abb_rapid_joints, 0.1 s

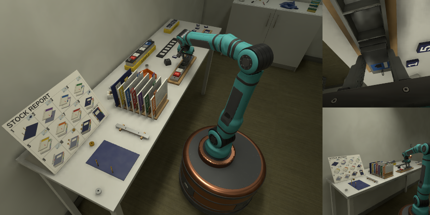R joints 41 -8 116 -24 59 65, 425 -426 58, -5 -42 -90, 99 -11 0, 40. Camera 184 938 873, 22 -68 -70, -95 -31 1
MoveAbsJ [41.4,-8.0,115.7,-24.1,59.5,65.2], vmax, fine, tool0;
g_MoveTo 39.7;

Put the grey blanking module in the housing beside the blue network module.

MoveAbsJ [41.5,-7.7,116.4,-23.9,58.8,65.1], vmax, fine, tool0;
g_MoveTo 0.3;
